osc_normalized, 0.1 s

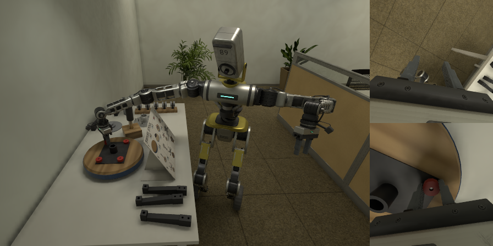R 361 -695 80, 0 1 -100, -49 -87 0, 33. L 320 390 254, 29 0 -96, 63 -75 19, 52. Base. Camera 1197 106 839, -82 -27 -51, -32 95 1

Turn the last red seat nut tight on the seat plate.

[0.000, 0.000, 0.000, -0.006, 0.002, -0.301, 0.50, 0.000, 0.000, 0.000, 0.000, 0.000, 0.000, 0.06, 0.000, 0.000, 0.000]
